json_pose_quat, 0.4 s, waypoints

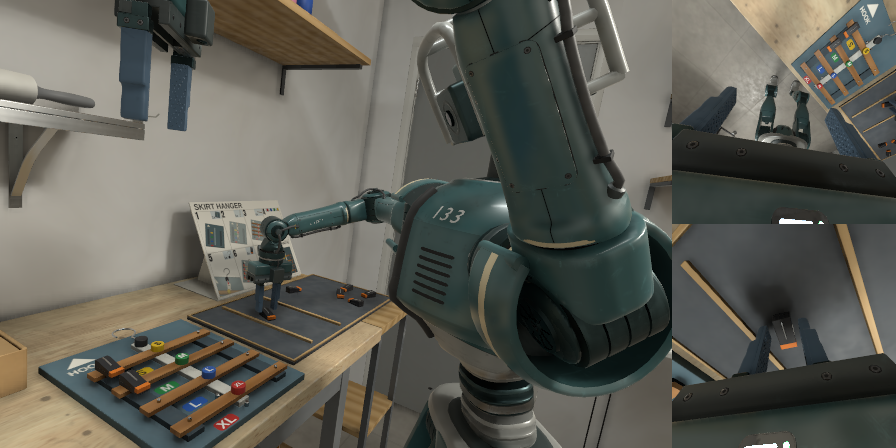R 366 -455 37, -1 0 -100, -81 -58 0, 35. L 468 112 454, 0 0 -100, 0 -100 0, 110. Base. Camera 317 542 425, -11 -98 -15, -99 9 13
{"right": {"position": [0.366, -0.455, 0.037], "rotation": [0.001, 0.890, -0.456, -0.003], "gripper": 0.035}, "left": {"position": [0.468, 0.112, 0.454], "rotation": [0.000, 1.000, 0.001, 0.000], "gripper": 0.110}, "base": [0.000, 0.000, 0.000]}

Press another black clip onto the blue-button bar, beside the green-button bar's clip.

{"right": {"position": [0.366, -0.455, 0.024], "rotation": [-0.002, 0.890, -0.455, -0.001]}, "left": {"position": [0.467, 0.112, 0.454]}}
